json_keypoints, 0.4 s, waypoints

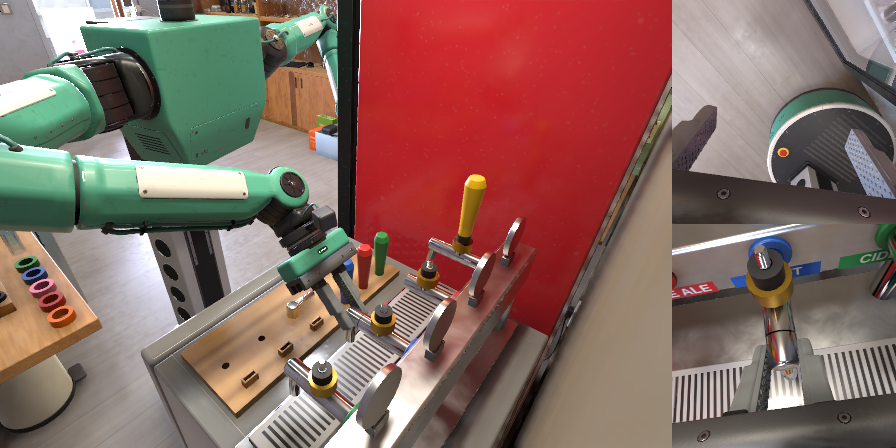R 617 -294 1015, 68 -16 -72, -24 -97 0, 23. L 245 481 832, 1 -1 -100, 48 -88 1, 110. Base. Camera 780 -648 1431, -39 74 -55, 88 47 -1
{"right": {"points": [536.2, -274.7, 1101.0, 622.4, -273.5, 1014.8, 612.3, -315.2, 1014.8]}, "left": {"points": [243.7, 482.2, 952.0, 275.9, 424.3, 832.7, 213.3, 538.2, 831.3]}, "base": [0.0, 0.0, 0.000]}

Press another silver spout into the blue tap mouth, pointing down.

{"right": {"points": [550.2, -279.1, 1101.5, 633.2, -288.8, 1014.8, 628.5, -308.3, 1014.8]}, "base": [-0.3, 0.1, 0.000]}
